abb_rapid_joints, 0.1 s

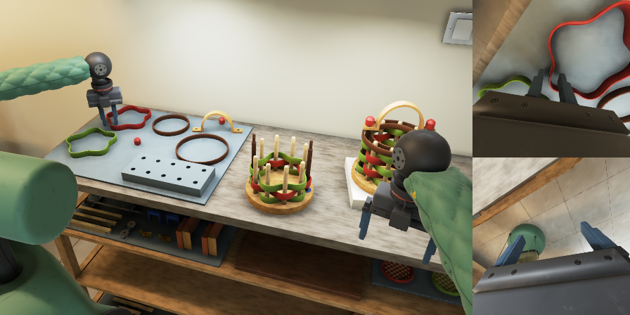R joints 116 83 -87 123 -71 112 -137, 524 -485 139, 0 0 -100, 0 -100 0, 110. L joints 128 70 -122 103 103 -91 75, 711 526 33, 0 0 -100, 72 -69 0, 28. Torso joints 354. Camera -93 -517 718, 70 44 -57, 53 -85 -1
T_ROB_R: MoveAbsJ [116.3,83.0,-87.1,122.6,-70.9,112.1,-136.5], vmax, fine, tool0;
T_ROB_R: g_MoveTo 110.0;
T_ROB_L: MoveAbsJ [128.3,69.8,-121.9,102.5,102.9,-91.4,75.3], vmax, fine, tool0;
T_ROB_L: g_MoveTo 28.4;
Set_torso [353.5];

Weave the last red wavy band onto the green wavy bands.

T_ROB_L: MoveAbsJ [128.3,69.8,-121.9,102.4,103.0,-91.5,75.2], vmax, fine, tool0;
T_ROB_L: g_MoveTo 0.4;
